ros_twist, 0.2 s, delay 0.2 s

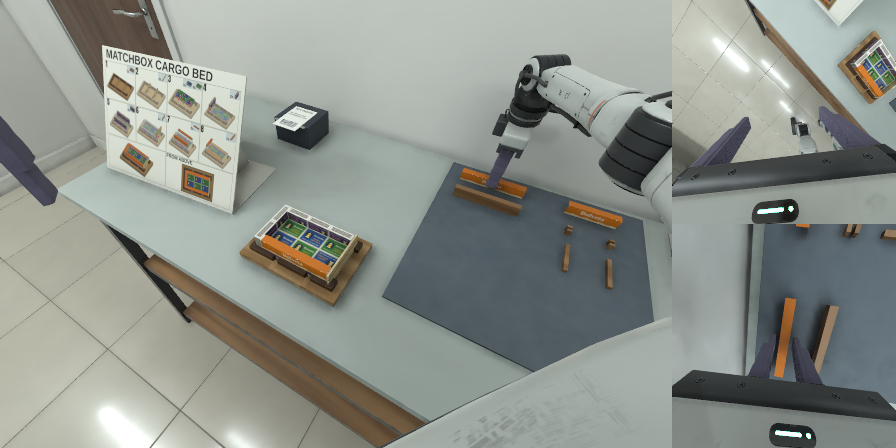R 549 -616 39, 6 -8 -99, -61 79 -10, 30. L 492 239 307, 0 0 -100, 0 -100 0, 128. Base. Head -22 48. Camera 143 -30 530, 62 -25 -74, -37 -93 0

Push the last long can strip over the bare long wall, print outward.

right_twist: {linear: {x: -0.001, y: -0.001, z: -0.002}, angular: {x: 0.00, y: 0.00, z: 0.00}}
right_gripper: {position: 0.014}
left_twist: {linear: {x: 0.000, y: 0.000, z: 0.000}, angular: {x: 0.00, y: 0.00, z: 0.00}}
left_gripper: {position: 0.128}
cmd_vel: {linear: {x: 0.000, y: 0.000}, angular: {z: 0.00}}
head: {pan: 0.00, tilt: 0.00}
